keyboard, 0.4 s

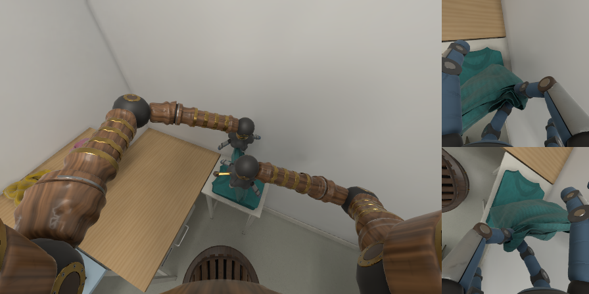R 91 740 378, 2 94 34, 69 -26 68, 2, tips 0 -14 175, 115 0 177, 1 7 173, -127 0 172. L 104 741 601, 2 90 43, -26 -42 87, 0, tips 0 11 173, 115 0 177, -5 -9 171, -123 0 175. Base. Head 0 52. Camera 1890, 0 79 61, 100 0 0

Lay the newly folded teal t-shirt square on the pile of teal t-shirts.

R> x2 L> x1 B -5 26 -10.5
